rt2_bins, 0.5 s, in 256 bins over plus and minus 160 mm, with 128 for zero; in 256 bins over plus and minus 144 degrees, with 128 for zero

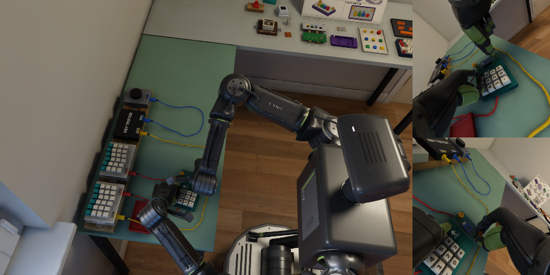R 418 -145 50, -1 -4 -100, 9 -100 4, 7, tips 17 35 124, 23 54 125, 6 60 126, -10 42 57, -22 41 52. L 509 -62 12, -1 -10 -99, 6 99 -11, 0, tips 33 -78 94, 29 -111 121, 6 -40 64, -10 -38 59, -22 -38 55. Base. Camera 379 390 1140, 3 -55 -84, -99 -12 4

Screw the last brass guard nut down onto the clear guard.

0 126 127 132 129 127 180 209 128 124 128 128 133 128 128 133 128 128 128 129 128 128 128 128 128 128 128 128 128 255 128 128 128 128 128 128 128 128 128 128 128 128 128 128 128 128 128 128
